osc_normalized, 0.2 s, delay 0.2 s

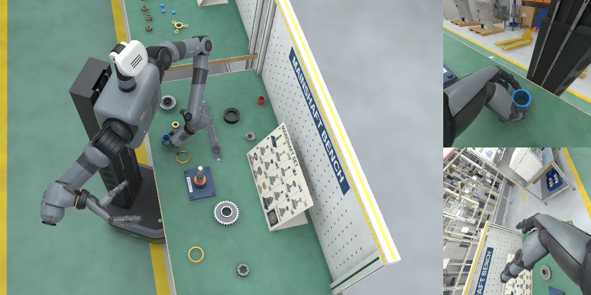R 261 -448 641, 73 68 -4, 62 -68 -39, 96, tips 17 -13 122, 29 106 123, 6 107 125, -18 107 121. L 134 123 26, -64 14 -76, 12 99 8, 25, tips 17 -16 124, 26 -72 125, 6 -44 74, -13 -40 66. Base. Camera 612 -867 1922, -9 48 -87, 95 30 6

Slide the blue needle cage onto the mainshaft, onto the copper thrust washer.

[0.000, 0.000, 0.000, 0.000, 0.000, 0.000, -1.00, 0.000, 0.000, 0.000, 0.000, 0.000, 0.000, 0.000, 0.000, 0.000, 0.000, 0.000, 0.000, 0.000, 0.000, 0.006, 0.000, 0.000, 0.000, 0.82, 0.002, -0.009, -0.001, -0.001, 0.013, -0.007, 0.000, -0.001, -0.015, 0.000, 0.000, -0.015, 0.000, 0.000, 0.000]
